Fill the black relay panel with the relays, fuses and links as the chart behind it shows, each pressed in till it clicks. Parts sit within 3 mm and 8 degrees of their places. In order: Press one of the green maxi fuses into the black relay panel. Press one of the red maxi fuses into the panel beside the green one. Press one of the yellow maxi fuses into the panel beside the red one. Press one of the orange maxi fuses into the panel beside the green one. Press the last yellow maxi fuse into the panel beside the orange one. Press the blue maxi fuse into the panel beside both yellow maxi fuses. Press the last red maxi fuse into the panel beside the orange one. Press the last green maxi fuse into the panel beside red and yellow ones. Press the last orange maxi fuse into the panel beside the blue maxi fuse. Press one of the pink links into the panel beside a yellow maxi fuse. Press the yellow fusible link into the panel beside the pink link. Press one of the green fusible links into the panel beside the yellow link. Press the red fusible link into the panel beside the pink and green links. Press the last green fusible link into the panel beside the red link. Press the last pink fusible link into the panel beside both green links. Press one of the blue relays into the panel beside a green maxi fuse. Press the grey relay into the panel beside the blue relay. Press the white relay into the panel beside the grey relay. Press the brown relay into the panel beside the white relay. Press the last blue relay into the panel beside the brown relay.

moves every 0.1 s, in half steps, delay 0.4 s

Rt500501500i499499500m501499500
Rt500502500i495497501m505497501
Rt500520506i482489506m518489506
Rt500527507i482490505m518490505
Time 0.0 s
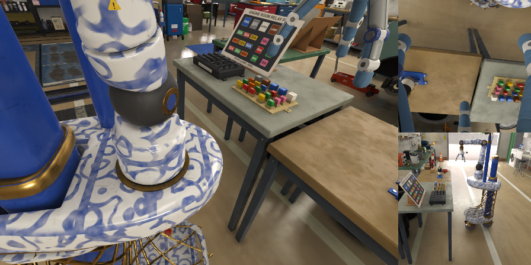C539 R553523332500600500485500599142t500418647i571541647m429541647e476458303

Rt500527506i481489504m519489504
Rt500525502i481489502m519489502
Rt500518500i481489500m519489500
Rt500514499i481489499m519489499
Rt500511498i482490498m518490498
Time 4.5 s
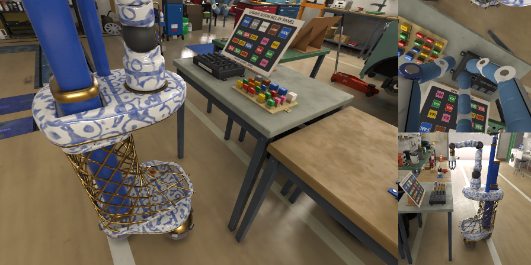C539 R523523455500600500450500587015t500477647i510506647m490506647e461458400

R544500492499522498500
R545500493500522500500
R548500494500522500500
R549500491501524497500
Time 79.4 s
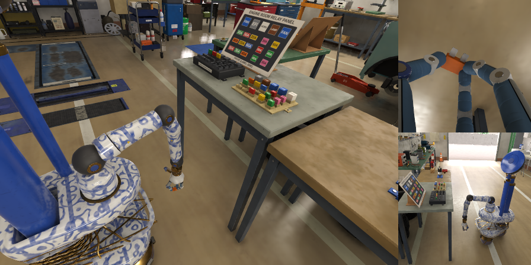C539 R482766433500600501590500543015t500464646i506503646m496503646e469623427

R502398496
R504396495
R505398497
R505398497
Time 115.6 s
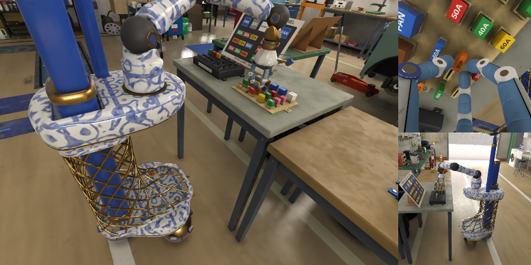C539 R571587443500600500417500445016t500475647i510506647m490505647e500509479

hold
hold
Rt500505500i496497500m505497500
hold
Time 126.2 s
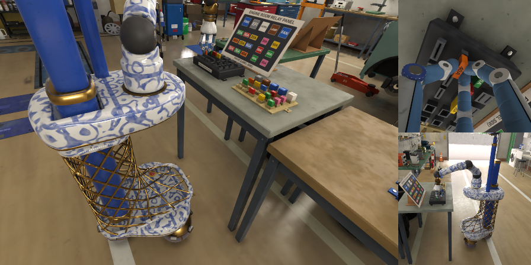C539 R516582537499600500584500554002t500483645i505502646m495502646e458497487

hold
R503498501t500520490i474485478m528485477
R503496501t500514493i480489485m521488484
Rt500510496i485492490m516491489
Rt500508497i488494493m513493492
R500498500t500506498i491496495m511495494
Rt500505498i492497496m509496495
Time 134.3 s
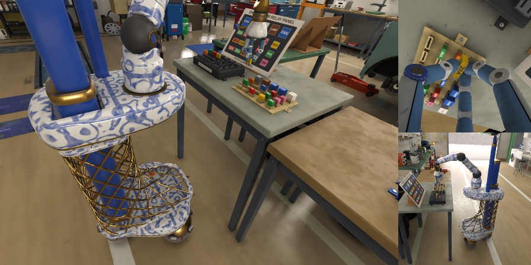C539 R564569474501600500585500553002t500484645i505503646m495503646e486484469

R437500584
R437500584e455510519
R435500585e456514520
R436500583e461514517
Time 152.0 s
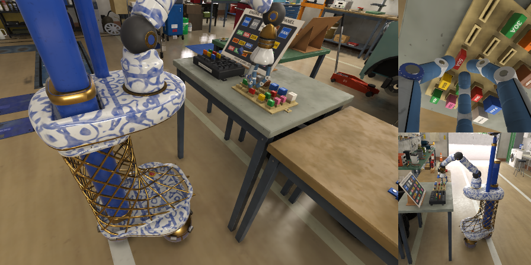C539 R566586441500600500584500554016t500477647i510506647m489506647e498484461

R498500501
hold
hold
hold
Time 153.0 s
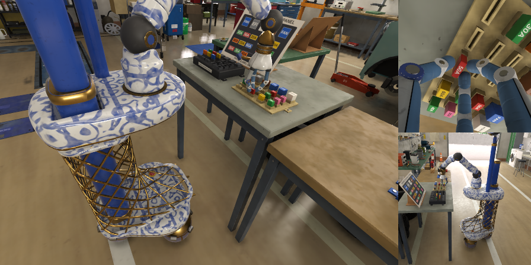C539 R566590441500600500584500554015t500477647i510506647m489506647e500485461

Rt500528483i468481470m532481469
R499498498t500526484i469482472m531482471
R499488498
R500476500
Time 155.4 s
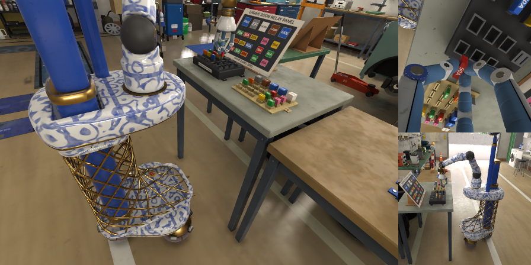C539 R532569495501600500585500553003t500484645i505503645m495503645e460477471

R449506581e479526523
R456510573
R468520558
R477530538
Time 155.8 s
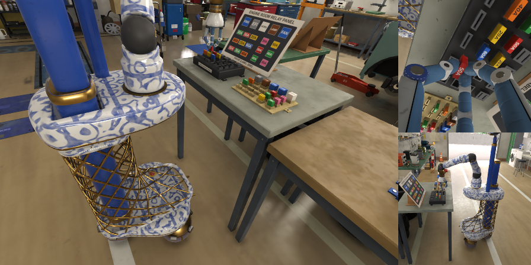C539 R520569514501600499585500553003t500484645i505503645m495503645e453482475

R487530520
R494526506
R502514499
R502504499
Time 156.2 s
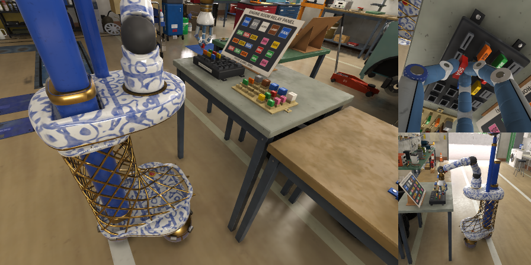C539 R510572529500600499584500554003t500484645i505503645m495503645e450488480

hold
hold
R498502501
R498504501501502502500
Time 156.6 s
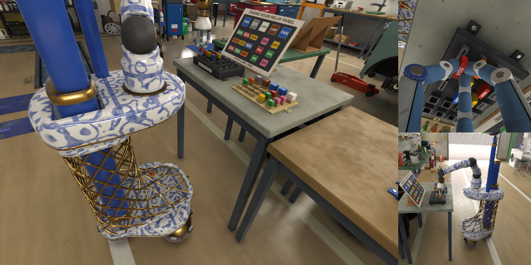C539 R508577532500600500584500554003t500484645i505503645m495503645e449490482

R498506501
R500506500
R500510500
R500514500
R502518499
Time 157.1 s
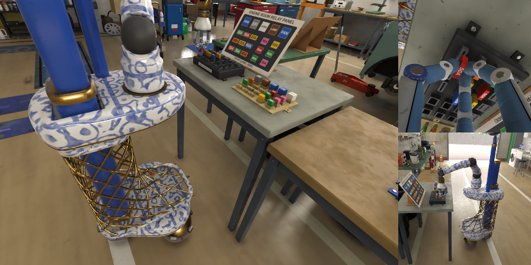C539 R508578532500600500585500553003t500484645i505503645m495503645e450490482

R500522500i470482472
R500524500
R500524500e494514509
R500520500
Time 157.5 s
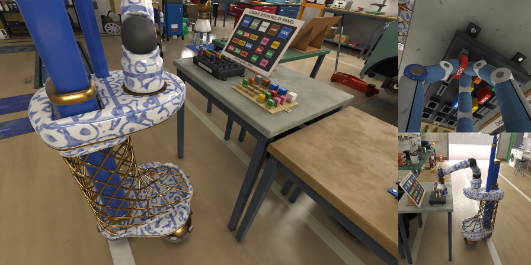C539 R508579532499600500585500553003t500484645i505503645m495504645e450491483

Rm530482472
R500508500
R500498500
R500498500
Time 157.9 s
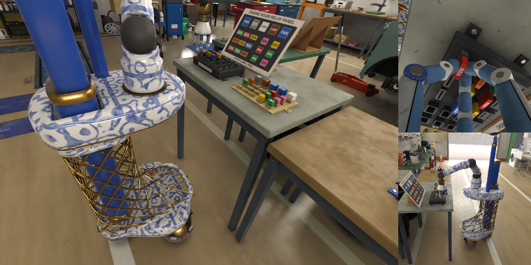C539 R508582532499600501585500553002t500485645i505503645m495504645e450493484

hold
hold
R501498502t500520489i475485479m525485479
R503496501t500514493i482489486m518488486
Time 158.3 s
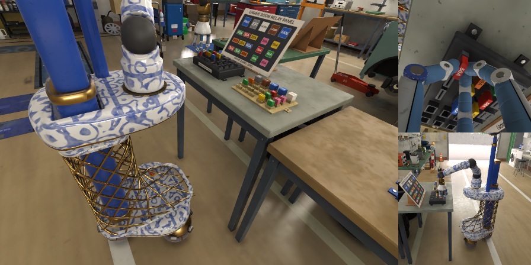C539 R508582532499600500585500553002t500485645i505504645m495504645e450493484

Rt500510496i487492491m513491491
Rt500508497i490494494m510494494
Rt500507497i492495495m508495495
Rt500506498i494496497m506496497
Rt500499500i501500500m499500500
Rt500498500
Ri501500500m499500500
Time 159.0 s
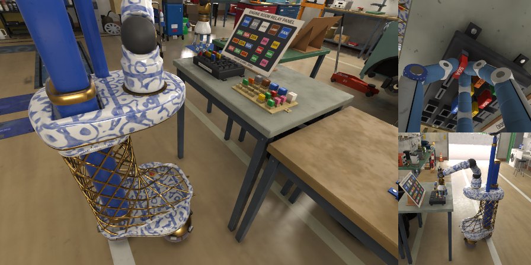C539 R508582532499600500585500553004t500483646i506503646m495503646e450492484

R500500500t500498500i501501500m499500500
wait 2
Rt500499500i501501500m499501500
hold
Ri501501500
Ri502501501m499500500
Rm499500500
Ri501500500
Rt500499500m499501500
R500496500
R500484500
R502472496
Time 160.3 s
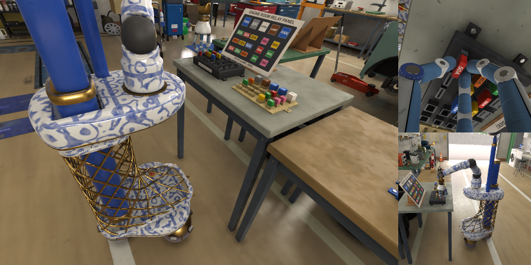C539 R508582533499600501585500553013t500478647i510506647m491505647e450492484

R514466482
R529468463
R544478442
R554488428e523478483
R561496420e526484486
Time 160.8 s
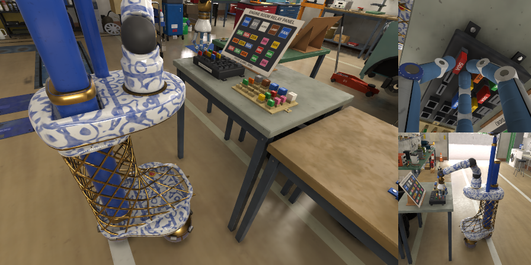C539 R508579532500600501585500553014t500477647i510506646m490506647e450491483

R565500415e534484486
R566500414e540484484
R565500415e542486483
R565500415e543490485
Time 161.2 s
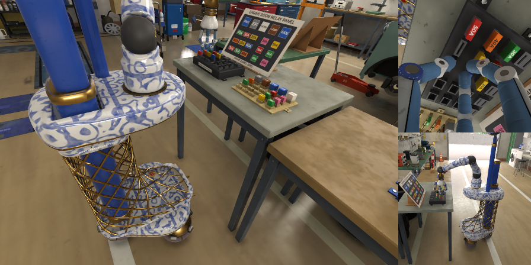C539 R516574523499600501585500553014t500477647i510506646m490506647e454485479

R565498415499498498500e545494486
R566500414
R565500415
R566500414
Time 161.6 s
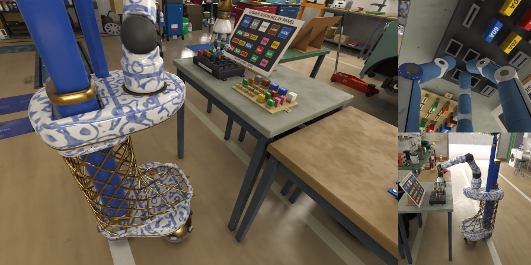C539 R532574502499600501585500553014t500477647i510506646m490506647e462482475

R564502417e556508488
R560512422
R554526431
R539542450
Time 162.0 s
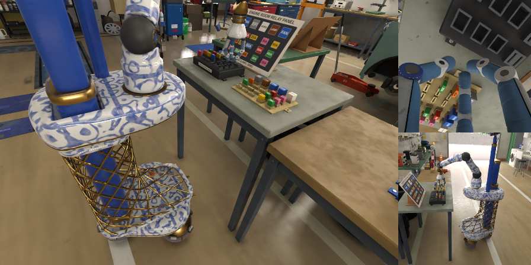C539 R547574484500600501584500554014t500477647i510506646m490506647e473480471

R523550469
R510548486
R502538496
R497530499
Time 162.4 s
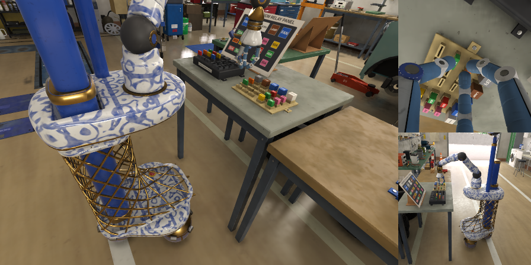C539 R560577467500600500584500554014t500477647i510506646m490506647e486483468

R498522501e503514512
R500512500e501510509
hold
hold
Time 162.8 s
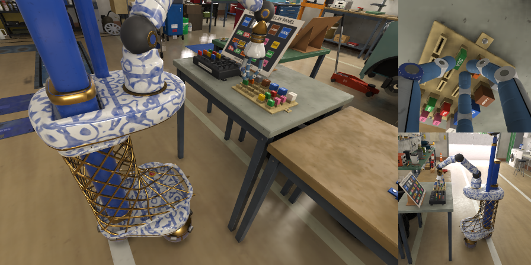C539 R563586463500600500584500554015t500477647i510506646m490506647e492487469

hold
Rt500503500i498499500m502498500
Rt500505500i496498500m504497500
Rt500505500
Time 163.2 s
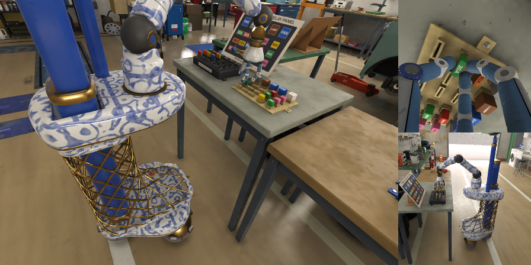C539 R563590463500600500584500554015t500477647i510506646m490506647e493489470

R497500499t500506500i496498500m505497500
Rt500502499i499499499m502499499
Rt500512494i486492491m514492490
Rt500521488i475485479m526485478
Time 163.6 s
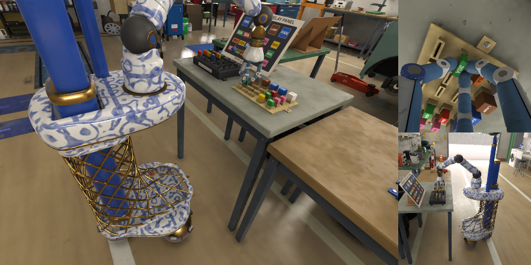C539 R563590463500600500584500554009t500480647i508505647m492504647e493489470

R500498500t500528483i468481470m532481469
R500488500
R500476500
R500460500
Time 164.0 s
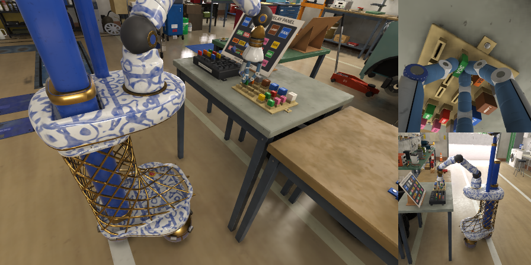C539 R563590463500600500584500554005t500483646i506504646m495503646e492489470

R499444503
R488432515
R475428532e456472497
R457444553e445480506
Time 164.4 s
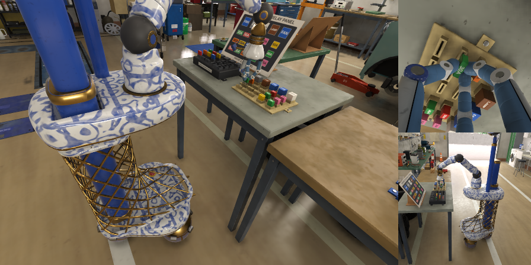C539 R563586463500600500584500554003t500484646i505503645m495503646e492487469

R442466574
R436486583
R434498584
R433500585e445502518
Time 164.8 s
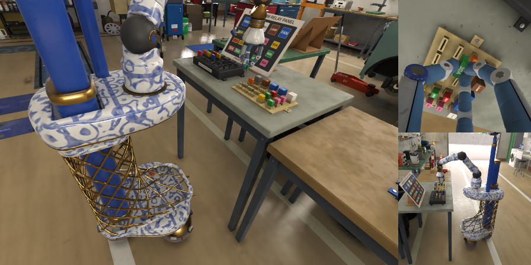C539 R559572468501600500584499554003t500484646i505503645m495503646e485481467

R433500585e446506520
R433500585e450506517
R434500584e455508514
R434500584e456510513
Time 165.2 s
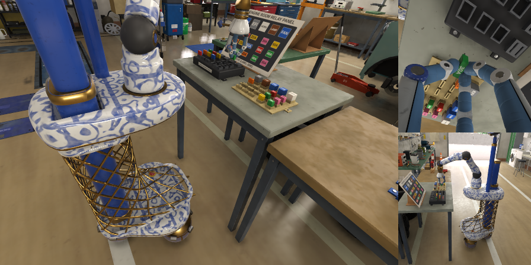C539 R545569485501600500585500553003t500484646i505503645m495503646e472479469

R434500584e459512514
R437504577e465516515
R443510571e470518516
R457520555e479518515
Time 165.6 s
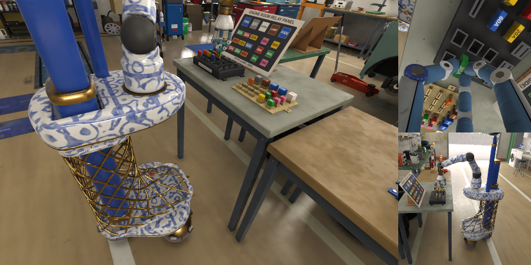C539 R532569501500600500584500553003t500484646i505503645m495503646e460480473

R470530538e486518516
R484530520503502501500
R494526506
R502514499
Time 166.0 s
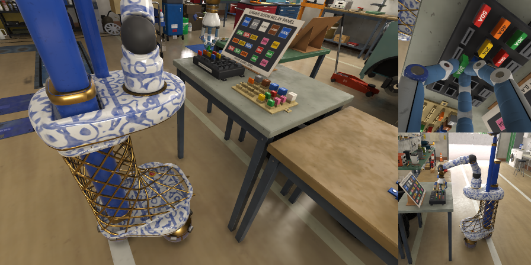C539 R516571520500600500584500554003t500484646i505503645m495503646e452484477

R502504499
hold
R500500500
hold
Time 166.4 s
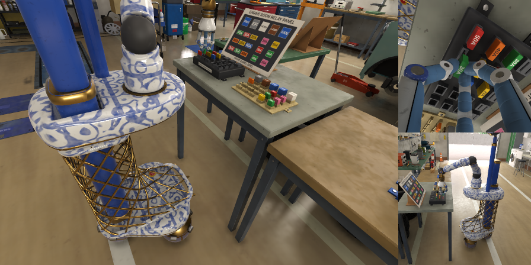C539 R513577524500600501585500553003t500484646i505503645m495503646e451487480

R500504500
R500510500500498500500
R500514500
R500516500
R500518500
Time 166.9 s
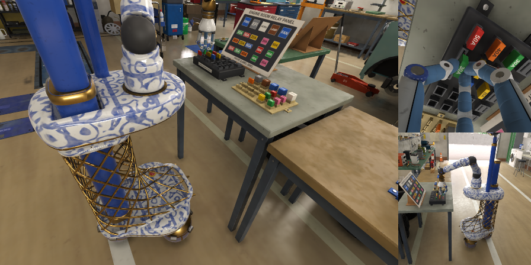C539 R514577524500600501585499553003t500484646i505503645m495503646e451487480

R500520500
R500522500
R500526500
R500522500
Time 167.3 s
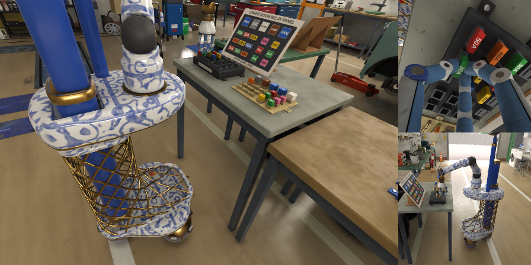C539 R513580524500600501584499554002t500484646i505503645m495503646e451488481

Ri470482472m530482471
R500506500
R500498500
R500498500
